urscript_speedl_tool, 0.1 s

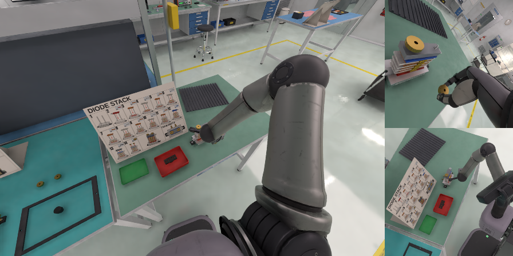R 114 580 373, 0 100 0, 65 0 76, 11, tips 13 22 105, 14 53 106, 6 38 53, -8 36 47. Base. Head -18 52. Camera 673, 0 79 61, 100 0 0

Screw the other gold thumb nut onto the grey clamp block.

speedl(in_tool([0.077, 0.039, -0.143, 0.02, 0.01, -0.73]), a=5)
rq_move(255)
set_thumb([0.000, 0.000, 0.000])
set_index([0.000, 0.000, 0.000])
set_middle([0.000, 0.000, 0.000])
set_ring([0.000, 0.000, 0.000])
set_base([0.000, 0.000, 0.00])
set_head([0.00, 0.00])
